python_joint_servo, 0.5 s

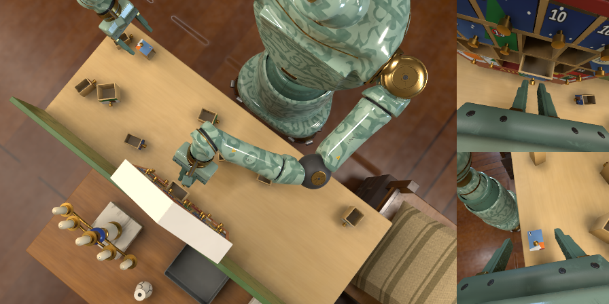R joints 86 95 -89 103 149 -89 -67, 370 -428 108, -2 56 -83, 100 4 0, 80. L joints 84 1 -68 81 75 -118 106, 618 -36 175, 56 0 -83, 1 -100 0, 18. Torso joints 254. Base. Camera 569 84 1335, -8 -6 -100, -62 79 0
right.servo_j([1.501, 1.658, -1.549, 1.798, 2.603, -1.553, -1.166])
right.gripper.move(0.080)
left.servo_j([1.468, 0.020, -1.181, 1.410, 1.314, -2.051, 1.847])
left.gripper.move(0.018)
torso.move(0.254)
base.move(0.000, 0.000, 0.000)

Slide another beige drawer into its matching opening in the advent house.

right.servo_j([1.508, 1.663, -1.532, 1.805, 2.614, -1.577, -1.141])
right.gripper.move(0.052)
left.servo_j([1.479, 0.004, -1.172, 1.340, 1.285, -1.998, 1.781])
